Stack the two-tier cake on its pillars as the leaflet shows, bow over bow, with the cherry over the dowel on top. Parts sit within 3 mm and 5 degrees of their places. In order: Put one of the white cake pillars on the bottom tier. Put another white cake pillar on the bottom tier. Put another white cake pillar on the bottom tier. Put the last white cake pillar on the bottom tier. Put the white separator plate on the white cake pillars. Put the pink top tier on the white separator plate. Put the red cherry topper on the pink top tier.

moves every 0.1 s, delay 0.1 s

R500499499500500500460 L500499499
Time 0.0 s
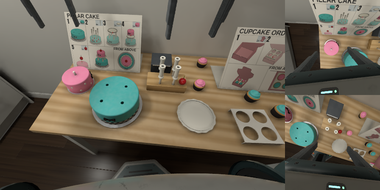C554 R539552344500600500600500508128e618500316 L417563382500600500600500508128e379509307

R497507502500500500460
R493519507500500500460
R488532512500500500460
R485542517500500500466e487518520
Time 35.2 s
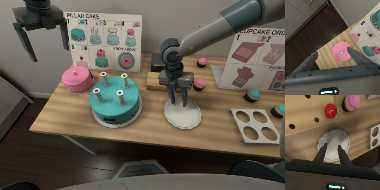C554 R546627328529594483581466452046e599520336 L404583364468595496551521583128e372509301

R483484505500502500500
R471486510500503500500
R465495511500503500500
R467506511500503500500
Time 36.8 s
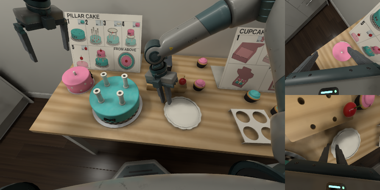C554 R532633333529594481579466448025e586525342 L404584364468595496551521583128e372509301

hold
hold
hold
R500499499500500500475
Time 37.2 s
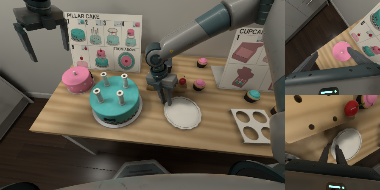C554 R533634333529594481579466448025e586526342 L404584364468595496551521583128e372509301

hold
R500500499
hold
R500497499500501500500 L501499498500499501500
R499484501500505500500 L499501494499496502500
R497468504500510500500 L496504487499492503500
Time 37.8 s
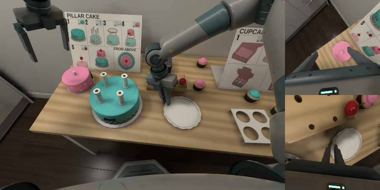C554 R533633333529594481578466448014e586525342 L404584364468595496550521584128e372509301

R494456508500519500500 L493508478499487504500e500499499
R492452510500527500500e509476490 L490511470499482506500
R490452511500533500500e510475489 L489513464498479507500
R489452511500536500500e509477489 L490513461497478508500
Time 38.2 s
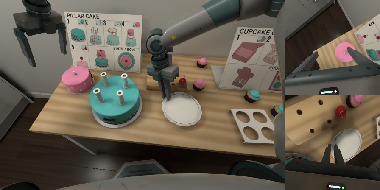C554 R530620336523594475564466431014e590517338 L402587357464593489536524590128e371508300

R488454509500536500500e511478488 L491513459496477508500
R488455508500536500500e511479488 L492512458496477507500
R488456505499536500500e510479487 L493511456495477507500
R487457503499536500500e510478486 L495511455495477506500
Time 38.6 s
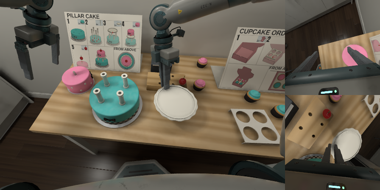C554 R526605339511594468530466411014e594509333 L398591343461589476508530595128e369509298

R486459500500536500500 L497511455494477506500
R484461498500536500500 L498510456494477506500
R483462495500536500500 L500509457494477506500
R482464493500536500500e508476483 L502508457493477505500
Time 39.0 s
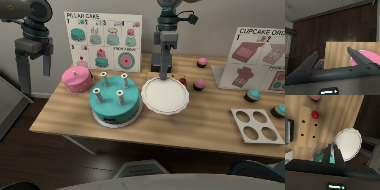C554 R521591339497594466491466406014e598501328 L397595329463584460481535592128e366512296

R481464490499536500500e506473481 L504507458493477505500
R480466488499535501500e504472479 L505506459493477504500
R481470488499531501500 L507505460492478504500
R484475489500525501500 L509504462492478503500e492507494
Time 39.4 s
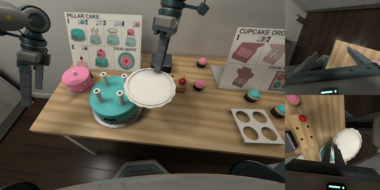C554 R515580337483594470454466418014e600491321 L398598315471578445456540580128e363514294

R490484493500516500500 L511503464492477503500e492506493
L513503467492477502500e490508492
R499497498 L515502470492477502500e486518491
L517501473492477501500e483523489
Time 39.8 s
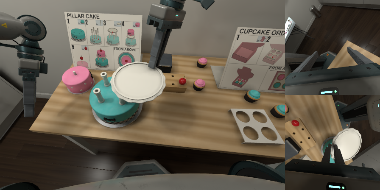C554 R511575335478594474439466428014e600487318 L401599304485572432435545562128e359517291

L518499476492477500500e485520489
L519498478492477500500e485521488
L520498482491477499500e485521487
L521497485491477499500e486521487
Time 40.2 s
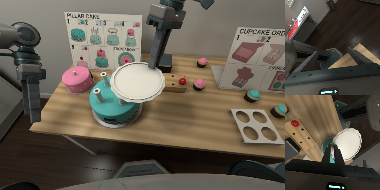C554 R511575335478594474439466428014e600487318 L407600296503565424422549538128e354524286

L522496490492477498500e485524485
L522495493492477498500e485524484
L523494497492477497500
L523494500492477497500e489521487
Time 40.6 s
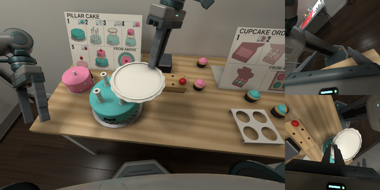C554 R511575335478594474439466428014e600487318 L414599293525557422416553512128e349531280

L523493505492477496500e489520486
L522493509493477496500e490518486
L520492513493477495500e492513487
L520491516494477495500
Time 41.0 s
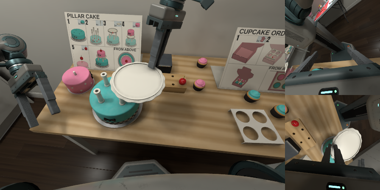C554 R511575335478594474439466428014e600487318 L421597295548549427419556485128e345537275

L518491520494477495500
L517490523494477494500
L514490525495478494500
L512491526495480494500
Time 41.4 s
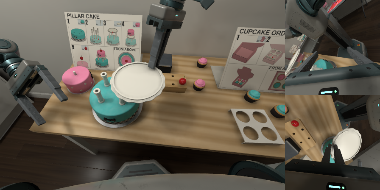C554 R511575335478594474439466428014e600487318 L427594302568541439429559460128e343540271

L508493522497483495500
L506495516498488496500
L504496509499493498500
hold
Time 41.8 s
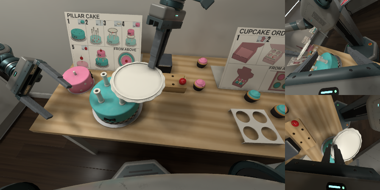C554 R511575335478594474439466428014e600487318 L430592309580534451441560446128e342542268

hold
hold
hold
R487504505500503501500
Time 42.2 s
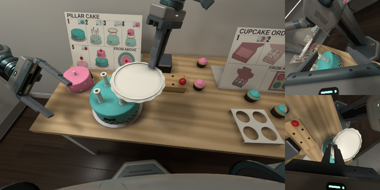C554 R511575335478594474439466428014e600487318 L430592310581534452442560445128e342542268

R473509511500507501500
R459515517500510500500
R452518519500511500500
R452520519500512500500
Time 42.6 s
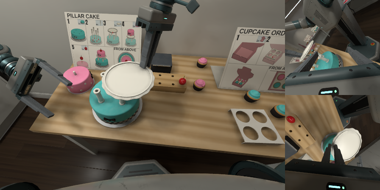C554 R500579340476594476433466434014e589488323 L430592310581534452442560445128e342542268

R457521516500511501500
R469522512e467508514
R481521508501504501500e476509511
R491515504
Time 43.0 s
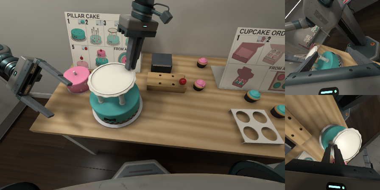C554 R488587344474594478427466441014e578490328 L430592310581534452442560445128e342542268

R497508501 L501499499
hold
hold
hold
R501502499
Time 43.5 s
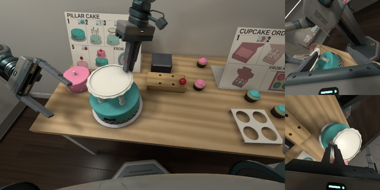C554 R487589345474594479427467441014e576491329 L430592310581534452442560445128e342542268

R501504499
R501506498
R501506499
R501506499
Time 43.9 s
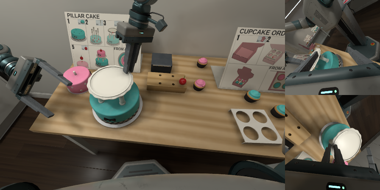C554 R487591345474594479427467441014e576492329 L430592310581534452442560445128e342542268

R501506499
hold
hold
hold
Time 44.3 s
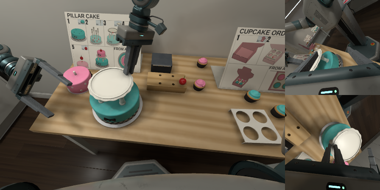C554 R487593345474594479427466441014e576493330 L430592310581534452442560445128e342542268

hold
R501500499500500500516 L501499499500500500460
L501499499500500500460
L501499499500500500460
L501499499500500500460
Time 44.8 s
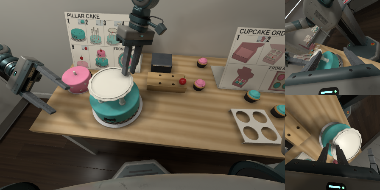C554 R487593345474594479427466441030e576493330 L430592310581534452442560445088e342542268

L501499499500500500460
L501499499500500500485
hold
hold
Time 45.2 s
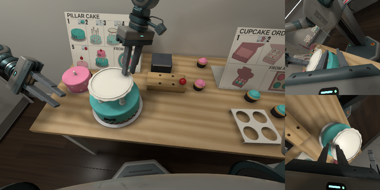C554 R487593345474594479427466441030e576493330 L430592310581534452442560445035e342542268

R503491501 L500501506502500504500
R507478503 L497505518506500511500
R513466504 L494509532511500518500e511479521
R521459502 L491512543514500524500e515472526
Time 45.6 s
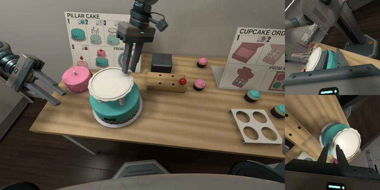C554 R489588346474594479426467441030e578491328 L429594315577544454437558448035e343539271

R532464499 L489514549516500527500e517472528
R546477497 L487514553517500529500e518478529
R555489495 L486514554518500529500
R560497495 L485513556518499530500
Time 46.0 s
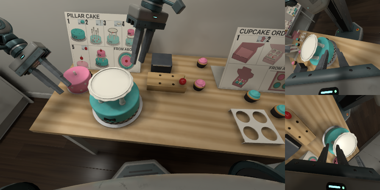C554 R501579346474594479427467441030e591488322 L425599332559573465420544458035e349531280

R557499495 L485512556518499530500
R549500495e543513489 L484511556518500530500
R536500496e533515494 L484510555518500530500
R521500497 L483509555518500529500e531478532
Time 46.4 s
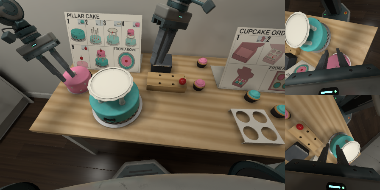C554 R518579344473594479427466441030e606491317 L419603351530594482409522464035e357522290

L484507551516500527500e529486530
R502499499 L487506543514500522500
L491504531510500516500
hold
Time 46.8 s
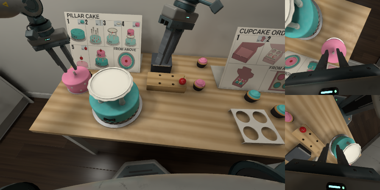C554 R520579344474594479427466441030e609492317 L414605366504600497406503466035e366517298

L498500506503500505500
hold
L500499499501500501500
hold
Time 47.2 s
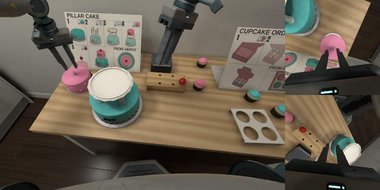C554 R520579344474594479427466441030e609492317 L414606368500600500406500466035e367516300

L501501499
L500509499
L500518498
L500523498
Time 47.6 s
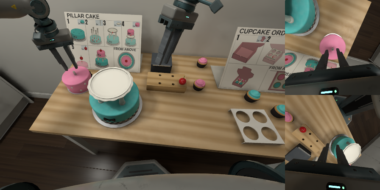C554 R520579344474594479427466441030e608492317 L414608368500600500406500466035e367518300

L501523498
L500519499
L501515499
hold
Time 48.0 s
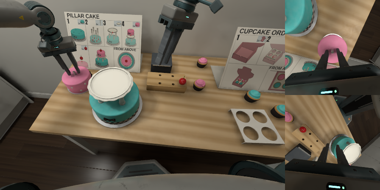C554 R520579344474594479427466441030e609492317 L414616367500600500406500466035e367521301

hold
L500500499
hold
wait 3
L500499499
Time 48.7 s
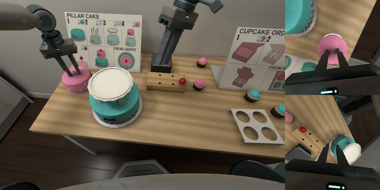C554 R520579344474594479427466441030e609492317 L414617367500600500406500466035e367522302

hold
hold
L500499499500500500466
hold
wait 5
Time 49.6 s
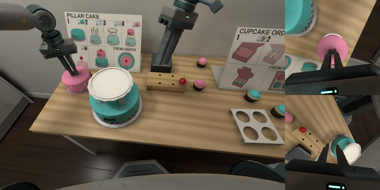C554 R520579344474594479427466441030e608492317 L414617367500600500406500466012e366522302

hold
L500491499500502500500
L500477499500506500500
L501462499501513500500
L502454499501522500500e501482493
L503452497500529500500
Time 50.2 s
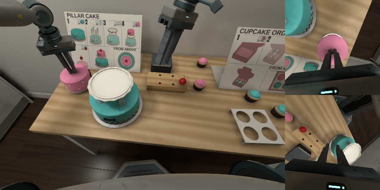C554 R520579344474594479427466441030e609492317 L414609367500600500403500475012e366518299

L504452497500533500500
L505453497500534500500
L506453496500534500500
L509454494500534500500
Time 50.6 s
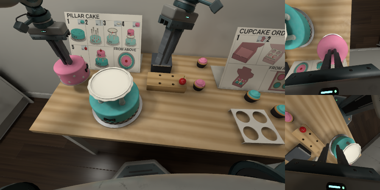C554 R520579344474594479427466441030e609492317 L415594367500600500401500513012e366513297

L512454492500534500500
L515457490500535500500e507485498
L518458488500535500500e508484499
L522461486500535500500e509485500
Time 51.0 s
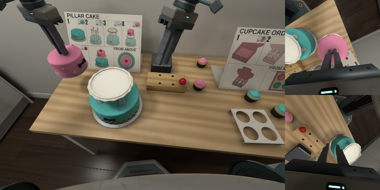C554 R520579344474594479427466441030e609492317 L418580364500600500414500551012e368508296

L526465483500534500500e509487502
L530469481500534500500e510488503
L531472480500534500500
L533474479500534500500
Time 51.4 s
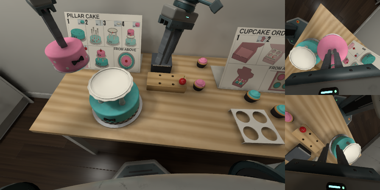C554 R520579344474594479427466441030e609492317 L427569359500600500441500580012e370504296

L534476478500535500500
L536479477500535500500
L537483476500534500500e514492508
L537487476500534500500e515492509
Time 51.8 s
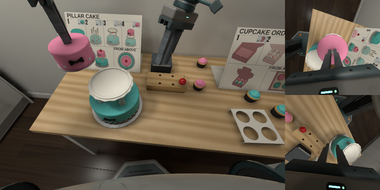C554 R520579344474594479427466441030e608492317 L438561352500600500477500597012e374501297

L538490476500534500500e516494511
L539494475500535500500e517496513
L539498475500535500500e518498515
L538501475500534500500e518500516
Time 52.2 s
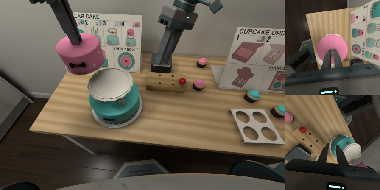C554 R520579344474594479427466441030e608492317 L451559344499600500518500598012e379499301

L538503475499534500500e519501517
L537507476499534500500e520504518
L536512477499534500500e520506519
L530517480500528500500
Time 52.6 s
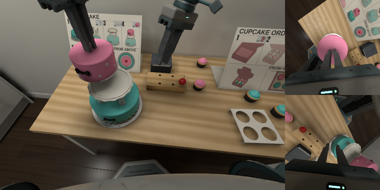C554 R520579344474594479427466441030e608492317 L463561336499600500555500584012e386499306

L521523485500519499500
L512522491
L505515495
hold
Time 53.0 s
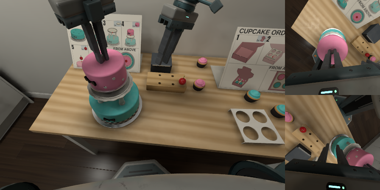C554 R520579344474594479427466441030e608492317 L470568332500600500571500570012e388502310

hold
hold
hold
L499498499500495500500
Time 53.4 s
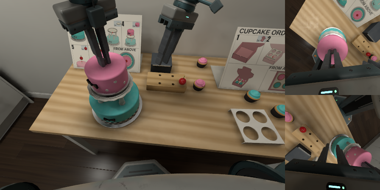C554 R520579344474594479427466441030e608492317 L471569332500600500571500570012e388503311

L499498499500490500500
L499498499500485500500
L500498499500483500500
L500498499500481500500e503492497
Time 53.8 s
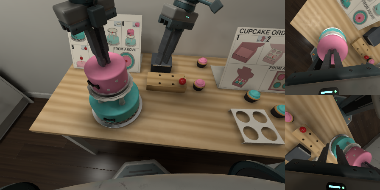C554 R520579344474594479427466441030e608492317 L470569332500600500560500580012e388502310

L500498499500481500500
L500498499500480500500
L500498498500481500500
L500499498500483500500
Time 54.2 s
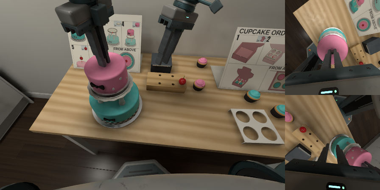C554 R520579344474594479427466441030e608492317 L470569332500600500541500591012e389499308

L500499499500487500500
L500498499500492500500
hold
hold
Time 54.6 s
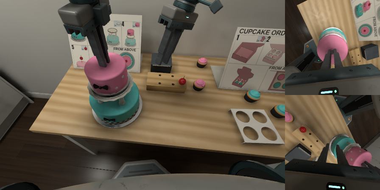C554 R520579344474594479427466441030e608492317 L470569332500600499530501595012e389498308

hold
L499501499501498500500
L500504499501497500500
L500506499
L500507499
